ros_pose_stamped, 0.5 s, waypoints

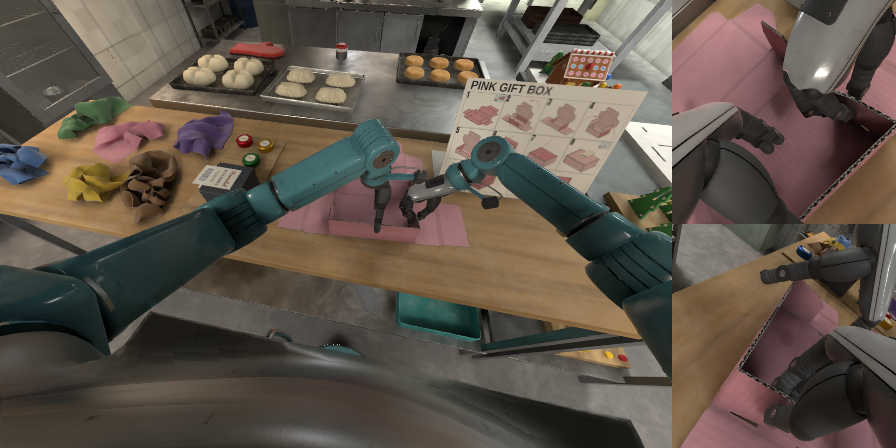R 504 -124 46, -13 1 -99, 1 100 1, 0, tips 14 40 124, 22 51 125, 3 55 126. L 475 -30 71, -42 -10 -90, -91 6 41, 96, tips 15 13 123, 21 -106 124, 4 -107 125. Base. Camera 123 14 541, 54 11 -83, 19 -98 0
right_pose: {position: {x: 0.5040, y: -0.1242, z: 0.0464}, orientation: {x: -0.005, y: -0.998, z: -0.004, w: 0.067}}
right_gripper: {position: 0.0000}
right_thumb: {thumb_x: 0.0142, thumb_y: 0.0400, thumb_z: 0.1241}
right_index: {index_x: 0.0223, index_y: 0.0507, index_z: 0.1247}
right_middle: {middle_x: 0.0034, middle_y: 0.0550, middle_z: 0.1257}
left_pose: {position: {x: 0.4751, y: -0.0304, z: 0.0714}, orientation: {x: 0.677, y: -0.702, z: -0.110, w: 0.191}}
left_gripper: {position: 0.0960}
left_thumb: {thumb_x: 0.0148, thumb_y: 0.0131, thumb_z: 0.1227}
left_index: {index_x: 0.0212, index_y: -0.1057, index_z: 0.1242}
left_middle: {middle_x: 0.0037, middle_y: -0.1068, middle_z: 0.1253}
base: {forward: 0.0000, left: 0.0000, turn_left: 0.000}

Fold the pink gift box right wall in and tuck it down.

right_pose: {position: {x: 0.5011, y: -0.1257, z: 0.0391}, orientation: {x: -0.005, y: -0.998, z: -0.001, w: 0.068}}
right_thumb: {thumb_x: 0.0207, thumb_y: 0.0590, thumb_z: 0.1165}
right_index: {index_x: 0.0202, index_y: 0.0401, index_z: 0.1200}
right_middle: {middle_x: 0.0044, middle_y: 0.0452, middle_z: 0.1207}
left_pose: {position: {x: 0.4752, y: -0.0316, z: 0.0328}, orientation: {x: 0.676, y: -0.702, z: -0.111, w: 0.193}}
left_thumb: {thumb_x: 0.0154, thumb_y: 0.0136, thumb_z: 0.1223}
left_middle: {middle_x: 0.0037, middle_y: -0.1069, middle_z: 0.1251}
base: {forward: 0.0000, left: -0.0001, turn_left: 0.000}
